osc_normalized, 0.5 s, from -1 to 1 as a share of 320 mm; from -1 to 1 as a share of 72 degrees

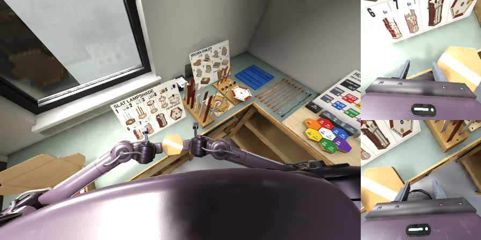R 363 -108 142, 44 -1 -90, -2 -100 0, 58. L 366 104 144, 44 0 -90, -1 -100 -1, 59. Base. Head -8 58. Camera 122 -10 788, 52 -7 -85, -14 -99 0

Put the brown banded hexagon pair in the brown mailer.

[-0.001, 0.001, 0.000, 0.000, 0.000, 0.000, -0.08, -0.001, 0.001, 0.000, 0.000, 0.000, 0.000, -0.28, -0.009, 0.064, 0.018, 0.000, 0.000]
